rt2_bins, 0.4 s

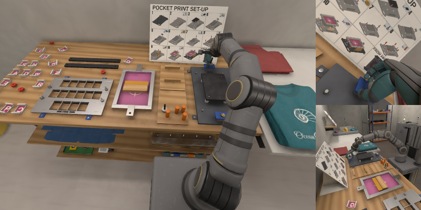R 667 -84 58, 0 -1 -100, 99 -17 0, 26, tips 12 20 104, 18 58 105, 3 58 105. Base. Head 3 54. Camera 13 162 543, 58 3 -81, 5 -100 0

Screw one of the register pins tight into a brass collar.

0 145 122 129 128 128 128 177 128 127 128 128 128 128 128 128 128 128 128 128 128 128
